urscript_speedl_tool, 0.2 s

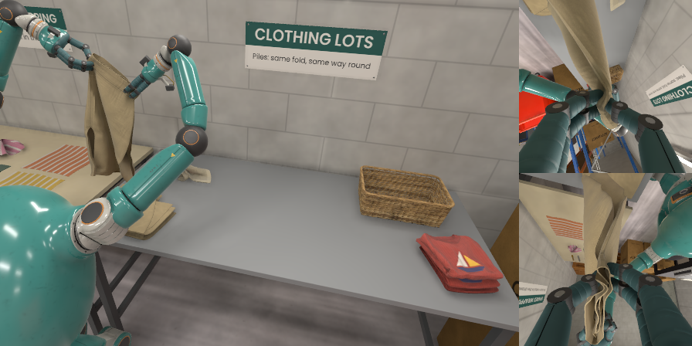R -420 314 1014, -77 63 7, 1 12 -99, 0, tips 0 -8 147, 12 8 147, -12 7 148. L -544 231 1034, 81 58 4, 25 -42 87, 0, tips 0 5 145, 12 -11 147, -12 -11 146. Base. Camera 828, 2 52 85, 100 -4 0

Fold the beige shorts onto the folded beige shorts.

speedl(in_tool([0.003, -0.036, -0.062, 0.40, 0.37, 0.09]), a=5) # right
rq_move(255) # right
set_thumb([0.000, 0.000, 0.000]) # right
set_index([0.000, 0.000, 0.000]) # right
set_middle([0.000, 0.000, 0.000]) # right
speedl(in_tool([0.053, 0.047, 0.030, 0.09, -0.10, 0.00]), a=5) # left
rq_move(255) # left
set_thumb([0.000, 0.000, 0.000]) # left
set_index([0.000, 0.000, 0.000]) # left
set_middle([0.000, 0.000, 0.000]) # left
set_base([0.000, 0.000, 0.00])
